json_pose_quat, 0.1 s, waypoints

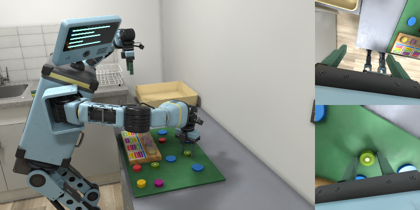R 570 -307 29, 0 0 -100, 61 -79 0, 48. L 398 216 327, 0 0 -100, 0 -100 0, 100. Base. Camera 170 -1415 717, 22 91 -35, 97 -25 -4
{"right": {"position": [0.570, -0.307, 0.029], "rotation": [0.001, -0.946, -0.323, 0.002], "gripper": 0.048}, "left": {"position": [0.398, 0.216, 0.327], "rotation": [0.000, 1.000, 0.001, 0.000], "gripper": 0.100}, "base": [0.000, 0.000, 0.000]}

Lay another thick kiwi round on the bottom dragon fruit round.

{"right": {"position": [0.570, -0.307, 0.026], "rotation": [0.001, -0.947, -0.321, 0.003]}, "base": [0.001, -0.001, 0.000]}
